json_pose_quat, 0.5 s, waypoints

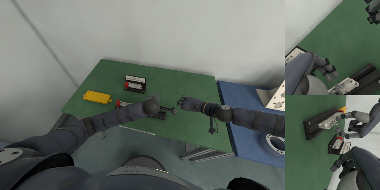R 494 -201 111, 76 6 -64, -7 100 0, 25, tips 15 19 124, 15 74 125, 7 44 74, -10 40 66, -22 39 59. L 451 -21 86, 4 5 -100, -99 12 -3, 26, tips 15 -26 125, 24 -68 126, 6 -67 125, -10 -41 64, -22 -40 58. Base. Head 7 54. Camera 123 8 651, 59 7 -81, 12 -99 0
{"right": {"position": [0.494, -0.201, 0.111], "rotation": [0.423, -0.034, 0.905, 0.016], "gripper": 0.025, "thumb": [0.015, 0.019, 0.124], "index": [0.015, 0.074, 0.125], "middle": [0.007, 0.044, 0.074], "ring": [-0.010, 0.040, 0.066], "little": [-0.022, 0.039, 0.059]}, "left": {"position": [0.451, -0.021, 0.086], "rotation": [0.029, -0.663, 0.748, 0.006], "gripper": 0.026, "thumb": [0.015, -0.026, 0.125], "index": [0.024, -0.068, 0.126], "middle": [0.006, -0.067, 0.125], "ring": [-0.010, -0.041, 0.064], "little": [-0.022, -0.040, 0.058]}, "base": [0.000, 0.000, 0.000], "head": [0.116, 0.936]}

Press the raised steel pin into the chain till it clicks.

{"right": {"index": [0.015, 0.075, 0.126], "middle": [0.007, 0.044, 0.073], "ring": [-0.010, 0.040, 0.065], "little": [-0.021, 0.039, 0.059]}, "left": {"position": [0.431, -0.027, 0.093], "rotation": [0.025, -0.663, 0.748, 0.008], "thumb": [0.015, -0.025, 0.125], "ring": [-0.010, -0.040, 0.065], "little": [-0.021, -0.039, 0.059]}}
